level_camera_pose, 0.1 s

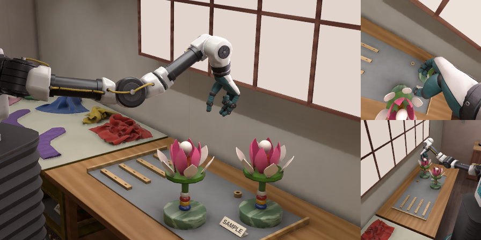R 129 546 1668, -36 93 -11, 79 36 49, 46, tips 15 16 125, 23 77 125, 6 77 125, -10 40 66, -21 39 59. Base. Camera 915, 0 33 94, 100 -1 0
R532636667464593489579536549046t500500500i500500500m500500500r500500500l500500500 B500500500

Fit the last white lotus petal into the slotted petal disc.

done
